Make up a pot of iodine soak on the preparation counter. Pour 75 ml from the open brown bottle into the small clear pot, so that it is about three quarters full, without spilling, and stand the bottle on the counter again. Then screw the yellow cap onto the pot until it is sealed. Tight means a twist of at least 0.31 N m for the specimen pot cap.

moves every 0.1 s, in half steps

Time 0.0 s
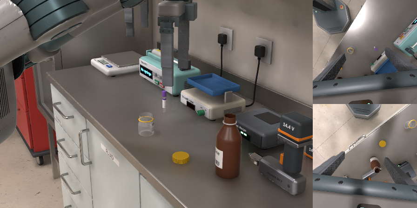C522 R514581501500600500529500596128e459528437 L487578610500600500529500596128e487530528

R497498498500500500487 L497498498500500500462
hold
R498500499501502498500 L497500498498498499500
R501508498505508496500 L498508496497492498500
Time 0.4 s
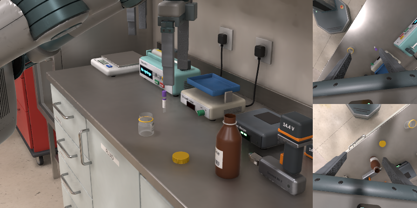C522 R514581501500600500529500596115e459528437 L487579610500600500528500596090e487530528

R504516498509514494500 L498516493492484497500
R508524499516522492500 L498526489488474496500
R514532498522530491500 L499536484482466494500
R517538498526536489500 L498542483479460494500e515508524
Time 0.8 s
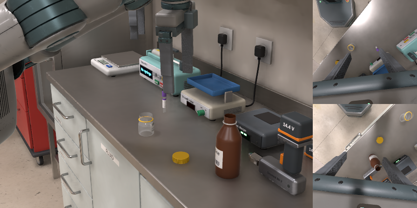C522 R516586501505600508541490591115e459530432 L487583609503600493514507599090e489532530

R517542498527538491500 L498544483476458495500e506492525
R516542499529538492500 L498544483475458496500e499480524
R516542499530538493500 L496546482475456496500e493472525
R517540498532538494500 L499546482476456499500e492470527
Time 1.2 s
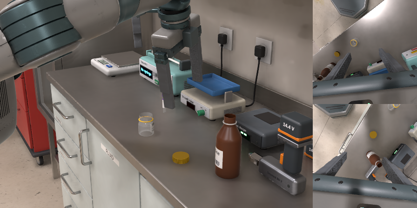C522 R519592501512597520556477579115e458535421 L488590606507598482494518598090e489529535

R517540498534538495500 L499546482476456499500e491470528
R517540498534538495500 L500544480474458501500e499480532
R517542498534536498500 L499546482473458502500e504486538
R518540499534536498500 L498546483472458504500e503484542
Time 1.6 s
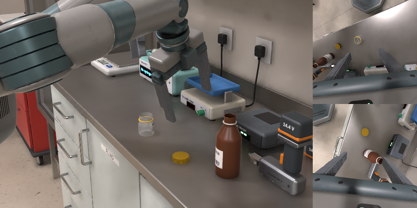C522 R523600501521591535572461558115e457542410 L488599603513594469468534589090e488524540

R518540499534534501500 L498546483472460504500e506490545
R518540499536534502500 L498544483471460505500e507490548
R517540498538534503500 L498544483471460508500e506488552
R517540498538532503500 L500544483470460510500e507492553
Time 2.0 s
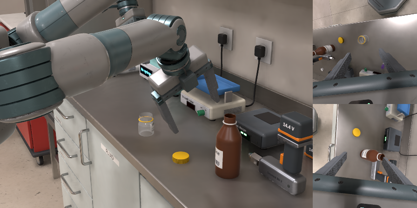C522 R526606501528584546580453537115e455550402 L488605601517590459451544575090e489522549

R517540498539532505500 L500544483470462510500
R517538498538530506500 L498544483470462510500e515510556
R518538496540530507500 L499544484469464511500e510502563
R517538498538528509500 L498542483469464514500e508502566
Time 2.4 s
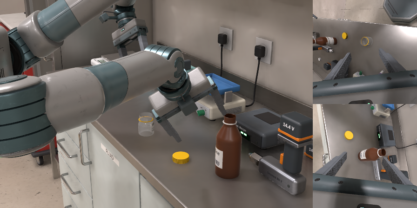C522 R529613501535573559586451510115e453559394 L488614598522582447432552552090e491522558

R515538496541528509500 L498542483469464514500e513512565
R515538496540526510500 L498542483468466516500e515518566
R516538495542526511500 L499544484468466516500e508512576
R518538496543524513500 L499544484467468517500e506514578
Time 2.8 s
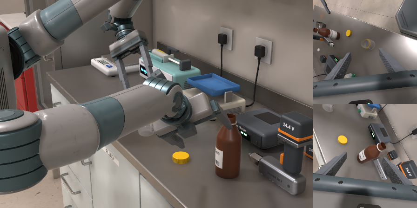C522 R532619500540562567589455489115e451570389 L488620596526575439421553531090e493523570

R516536495543522513500 L498542486467468517500e509522574
R515536496543520513500 L496542485466470519500
R515536496543520513500 L499542484466470519500
R516538495544518515500 L499542484464472521500e515546569
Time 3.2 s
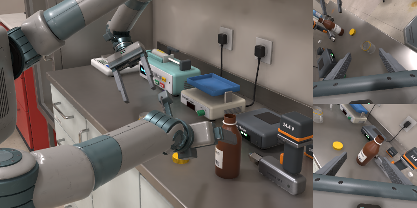C522 R535626500545546576589469467115e449583385 L488628593530564429411546504090e495528582

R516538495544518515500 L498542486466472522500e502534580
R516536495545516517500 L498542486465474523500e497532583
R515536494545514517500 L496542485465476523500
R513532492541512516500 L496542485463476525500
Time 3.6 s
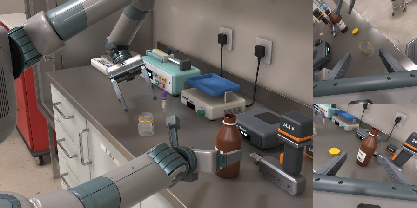C522 R538632499548531582588487454115e445601384 L488635591533553422407533483090e495534596

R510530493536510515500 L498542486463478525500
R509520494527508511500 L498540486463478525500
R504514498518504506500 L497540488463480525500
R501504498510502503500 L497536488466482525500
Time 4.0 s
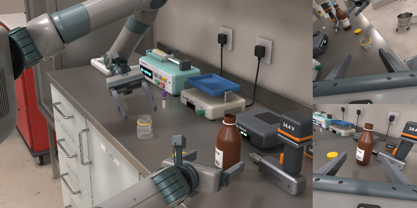C522 R540635498550522584586499449115e442617386 L489642589536542416407514467090e497545606

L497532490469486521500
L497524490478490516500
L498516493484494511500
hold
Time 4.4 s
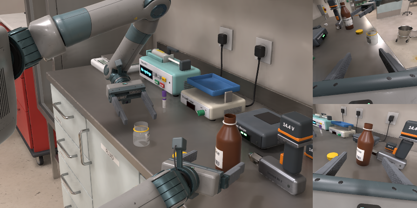C522 R540636498550521584586500449115e441619387 L489647588537534414408501461090e497553612

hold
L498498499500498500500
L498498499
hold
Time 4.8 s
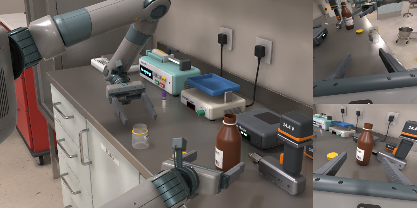C522 R540636498550521584586500449115e441619387 L489647588537534414408500460090e497554612

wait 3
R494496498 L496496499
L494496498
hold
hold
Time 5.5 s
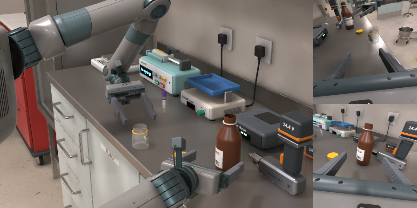C522 R540635498550521584586500449115e441619386 L488647588538534414408500460090e497554612

hold
R497496500501500498487
R499496502 L496498495500502500500
R501498506 L497498488
R508500519 L497498470500506500500
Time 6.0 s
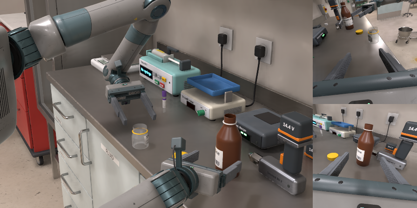C522 R540635499550520584586500449102e441619387 L488647587537534414408500461090e497554612

R516502535 L496498452500512500500e511492468
R526502555 L495500431500518500500
R535504567500502500500 L493500417500520500500
R538504576 L491500413500520500500
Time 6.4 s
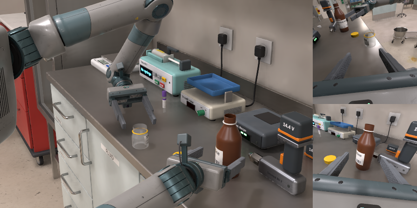C522 R544636506550520584586500449102e446619393 L488647578530534411405500468090e499553606

R538506579 L493500417500518500500
R534504571 L497502425500514500500
R530502560 L502506431500510500500
R520502540 L506508432
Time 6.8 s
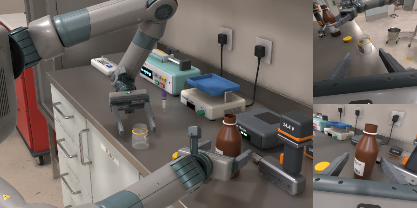C522 R550637518550520584586500449102e453619403 L487648565523534409403500476090e502552596

R511500526 L509510432
L511510436
L511508443
L509506459
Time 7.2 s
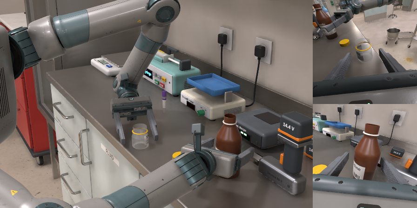C522 R552637521550520584586500449102e455619406 L489649556521534408403500477090e504553588

L505504474
hold
hold
hold
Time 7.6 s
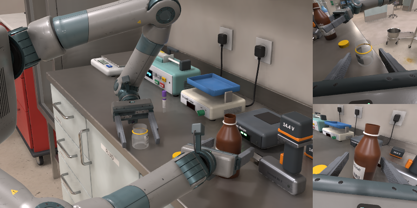C522 R552638521550521584586500449102e455619406 L490650552522534408403500477090e505553586

hold
R497496498500500500460 L497498498500500500460
R497498498500500500460 L497498498500500500460
R498498499500500500460 L498498499500500500468
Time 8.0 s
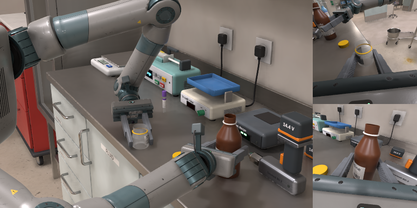C522 R552637521550521584586500449063e455619406 L490650552521534408403500477049e505553586

R497498500500500500489
R497498500500500500492
hold
L496498499500500500491
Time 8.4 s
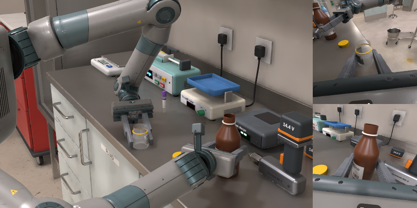C522 R552637521550521584586500449063e455619406 L490650552521534408403500477049e505553586

R497498500500500500504
hold
L498498499
hold
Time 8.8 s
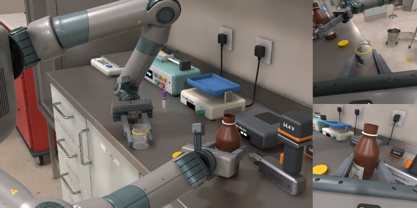C522 R552637521550521584586500449063e455619406 L490650552521534408403500477048e505553586

hold
hold
hold
R497492500 L498494499
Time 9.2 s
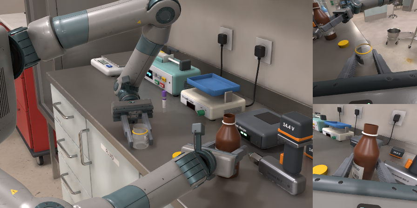C522 R552637521550521584586500449063e455619406 L490650552521534408403500477048e505553586

R496484499 L497488500
R496464499 L497474500503500500500e492466491
R494442501500502497500 L498460503507498500500e484448488
R488436503498504496500 L500452510512496501500e481432476
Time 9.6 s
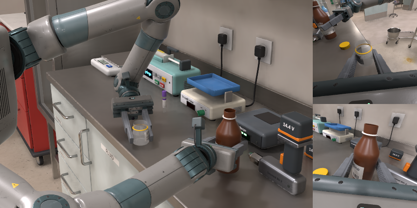C522 R552634521550521584586500449063e456615405 L490647552522535409403500477048e504549585

R477440510496506495500 L501452516516496502500
R470450513495508494500e534316495 L503458520519496502500
R466466515493510492500 L504468518519496502500
R464480508492514494500 L502476517516494502500
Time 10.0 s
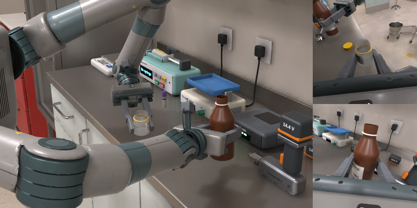C522 R548626524555520581583495445063e462588404 L491640555523545414403501474048e500538579

R466492502490516493500 L502482514514496501500
R468496499490518493500 L502484514514496501500
R458496506487522490500 L502486511513496502500
R439494514484528485500e513390592 L501488508512496501500
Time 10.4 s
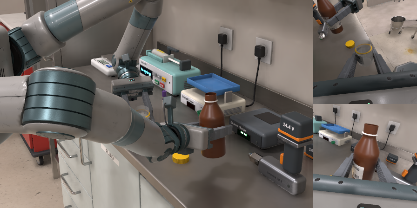C522 R542625526563522574577489437063e465563413 L492638557525552418404502472048e498532575

R422496521479534482500e514412598 L500492507
R412498524476538479500e516450595
R409500524473538479500e519484587 L497496500502500501500
R407502523471536478500e521496601
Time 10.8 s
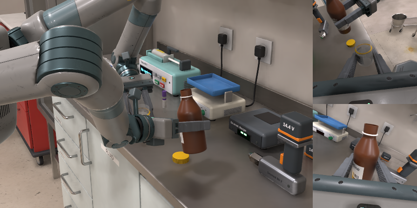C522 R529625530579522557561472426063e467551429 L492638559525553419404503471048e497530573

R412502524470532477500e523514605 L498498496
R415502526469528474500e525538599
R425504529465522473500e524558591 L497498500
R437504530463518472500e522566580
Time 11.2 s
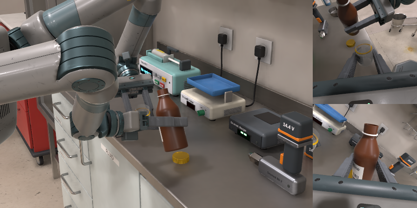C522 R517626533590519540544451425063e471554444 L492638558525554420404502472048e497530572

R451506528462512474500e517562570
R465508526463506477500e512558557
R475508523464502478500e508554546
R482508524464502481500e507550538
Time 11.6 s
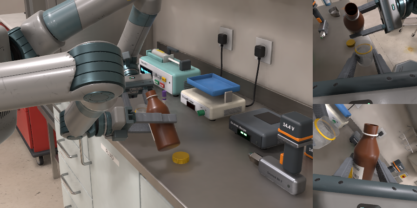C522 R512627538593515532533431436063e474563454 L492637558525554420404502472048e497530572

R484508521468500483500e505548526
R487506520472500484500e504548521
R489504514480500487500e505542506
R491500508486500492500e503538500
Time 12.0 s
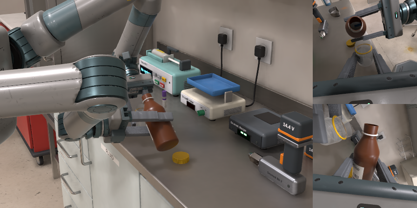C522 R510629541595512530527420447063e475571458 L492637558525554420404502472048e496530572

R494498505e502526494
hold
hold
hold
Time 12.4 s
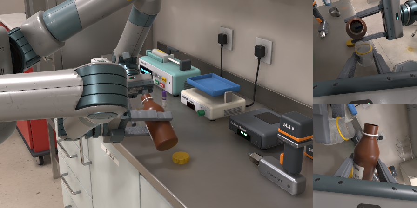C522 R510629541595512529526418449063e475574458 L492638558525554420404502472048e496530572

hold
R498496493490498493500e500508493
R497494490480498487500e501516488
R498490486470500483500e501520488
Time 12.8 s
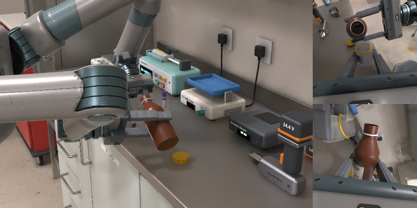C522 R510629541595510529523414454063e475575457 L492637558525554419404502472048e497530572

R500488487466500482500e501516488
R501486488466500482500e501520486
R502486491470500483500e501520486
R500490493477500487500e500524487
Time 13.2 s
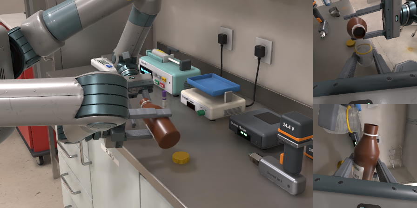C522 R510627539596506528515406470063e475578455 L492638558525554419404502472048e497530572

R498492496484500491500e501520486
R497494498489500494500e501512488
hold
hold
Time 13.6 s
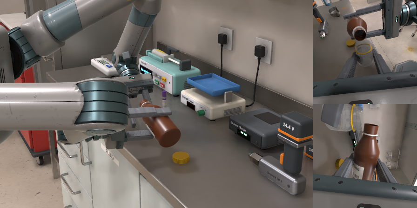C522 R510627539596505528512404476063e475580454 L492637558525554419404502472048e497530572

hold
hold
hold
hold
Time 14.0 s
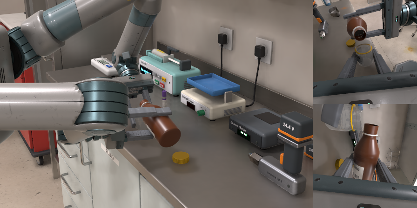C522 R510627539596505528512404476063e475580454 L492638558525554419404502472048e497530572

hold
R497492498495500496500e500502497
R497488498492500494500e500504497
R497488498492500494500e500502497
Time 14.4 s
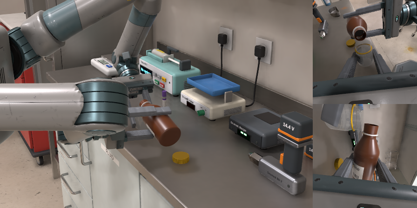C522 R510626539596505527511403478063e475580454 L492638558525554420404502472048e497530572

Re500504497
hold
R498496499
hold
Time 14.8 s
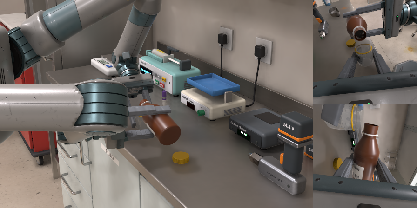C522 R511626539596504527510403480063e475581453 L492637558525554419404502472048e497530572

hold
hold
hold
R497492498494500498500
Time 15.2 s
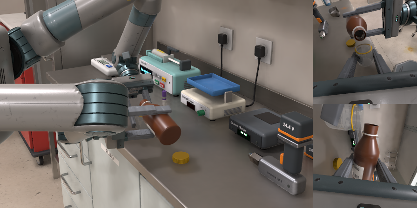C522 R511626539596504527510403480063e475581453 L492638558525554419404502472048e497530572

R497488498489500494500
hold
hold
hold
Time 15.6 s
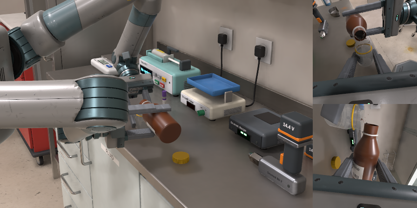C522 R511624539596503527507401484063e475579454 L492638558525554419404502472048e497530572

hold
hold
R498496499498500499500
R498494499497500498500
